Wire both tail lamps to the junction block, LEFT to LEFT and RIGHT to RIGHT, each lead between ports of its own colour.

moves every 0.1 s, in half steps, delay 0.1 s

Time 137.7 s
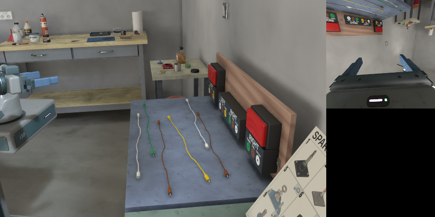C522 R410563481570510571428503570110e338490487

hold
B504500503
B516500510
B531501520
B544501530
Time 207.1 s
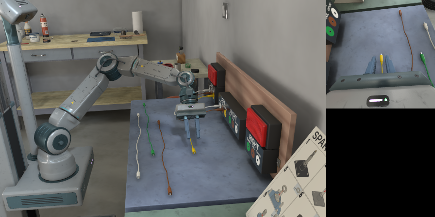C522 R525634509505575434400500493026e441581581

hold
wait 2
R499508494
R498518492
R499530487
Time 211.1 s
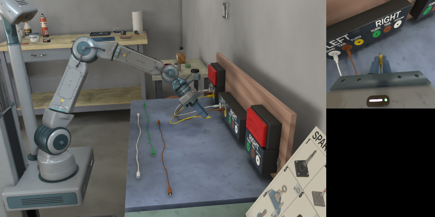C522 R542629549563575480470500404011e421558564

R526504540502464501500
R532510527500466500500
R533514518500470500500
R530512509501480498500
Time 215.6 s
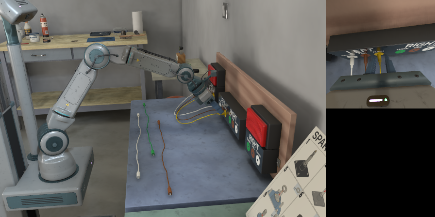C522 R559628556566575501502500400026e434562552

R454498415498532499500
R452506404501534498500e465484512
R450508400501534498500e469488513
R450508400498536499500e476490510
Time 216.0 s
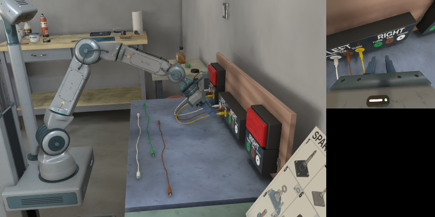C522 R549626540566574487480500402026e426557554

R450510400497536501500e482494509
R451510403498534499500e486496510
R449508401498534499500e490498510
R449508401500534500500e496502512
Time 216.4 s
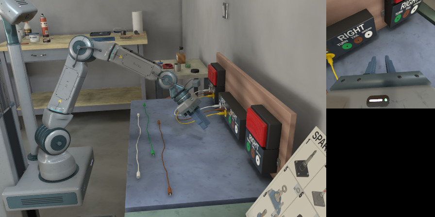C522 R538628518561573470455500410026e421555555

R449510401500536500500e502504511
R449508401498536499500e508506510
R449508401497534501500e513508509
R449510401497534501500e519512508
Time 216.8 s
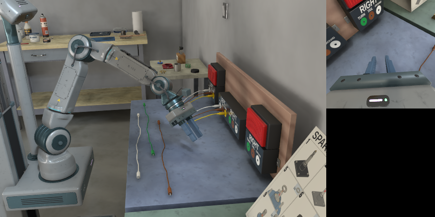C522 R526630496552573455434501425026e421556557

R448510400498534499500e524512504
R446508402498534499500
R446508402500536500500
R448508403500536500500
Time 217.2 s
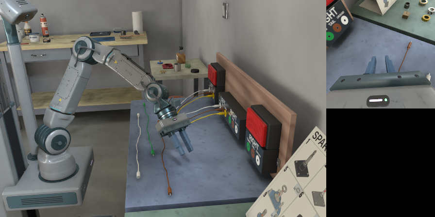C522 R515632475539572442417500444026e426558558

R449508406498534499500
R452506415497534501500
R461506429497534501500
R478504455500534500500
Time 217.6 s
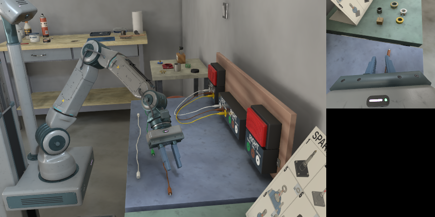C522 R504633455523572434405500468026e434562555

R489502478500534500500
R497500493499526502500
R501500498499516502500
R500500500500508500500
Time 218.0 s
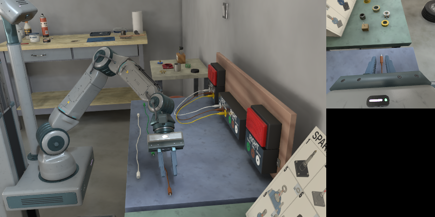C522 R500634448506571430400500491026e444570557

hold
hold
R499508497
R500520493
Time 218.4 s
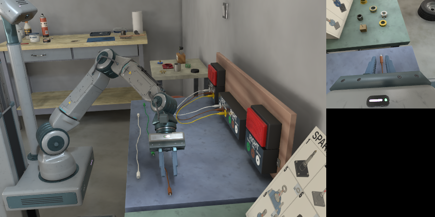C522 R500634448504571430400500494026e445571557

R501532488
R499538487500502500500
R500536490
R502528494
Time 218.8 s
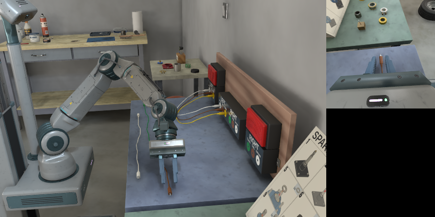C522 R500640446503571430400500495026e448574556

R499518497
R500512500
hold
hold
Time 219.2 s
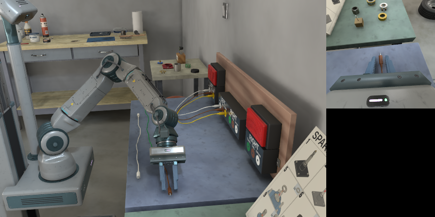C522 R500645445503571430400500495026e450576555

R500500500500500500474
hold
hold
hold
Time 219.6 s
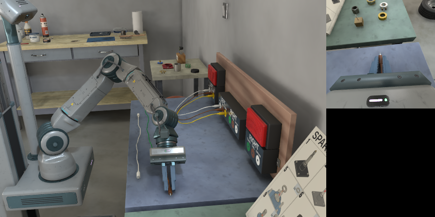C522 R501645445503571430400500495011e451576555

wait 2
R505488503500496500500
R513474506500488500500
R523456509500478500500
R532448513500472500500
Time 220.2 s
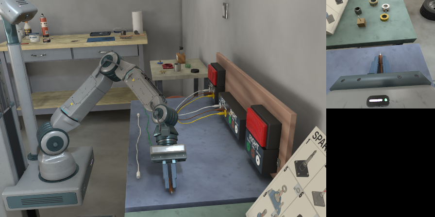C522 R502642446506571430400500491011e449574555

R539454517498466499500
R545470519499464497500
R548484521501462498500
R550490523500462500500
